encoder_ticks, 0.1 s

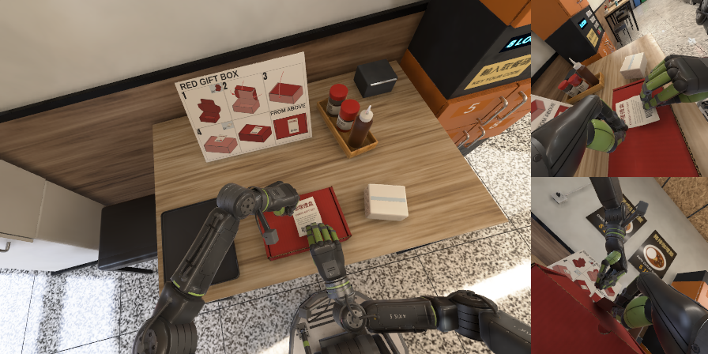R joints 18 9 -74 102 -77 -74 76, 441 52 110, 88 -6 -47, 47 13 87, 0, tips 15 40 124, 21 50 125, 4 51 124, -13 47 122, -27 49 109. L joints 66 38 -66 88 93 -67 -28, 505 100 125, -10 -3 -99, -32 95 0, 0, tips 13 -42 123, 22 -49 125, 4 -51 125, -13 -51 122, -27 -53 110. Torso joints 388. Base. Camera 313 143 796, 43 -1 -90, -26 -96 -11
2252,2146,1206,3213,1172,1209,2907,0,15,40,124,21,50,125,4,51,124,-13,47,122,-27,49,109,2800,2479,1296,3045,3103,1286,1726,0,13,-42,123,22,-49,125,4,-51,125,-13,-51,122,-27,-53,110,388,0,0,2048

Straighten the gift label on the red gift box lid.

2252,2146,1206,3213,1173,1210,2906,0,19,52,120,20,47,124,5,46,121,-13,47,122,-27,49,109,2794,2441,1286,3047,3069,1308,1768,0,13,-45,122,23,-51,126,4,-50,124,-13,-51,122,-27,-54,110,388,0,0,2048
